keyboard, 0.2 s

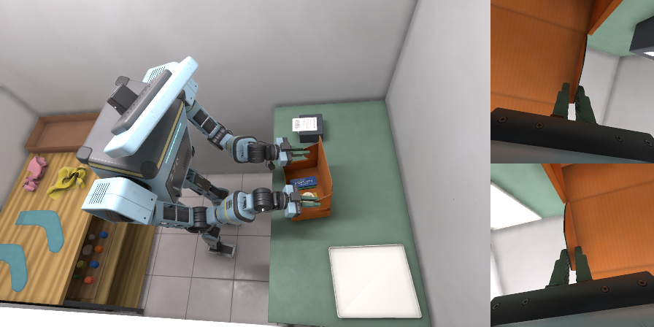R 69 1048 411, 93 38 4, -4 0 100, 11. L 53 1037 633, 95 30 12, -13 -1 99, 11. Base. Camera 1229, -16 85 49, 98 19 0

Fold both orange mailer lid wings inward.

R> w1 x3 L> f1 x3
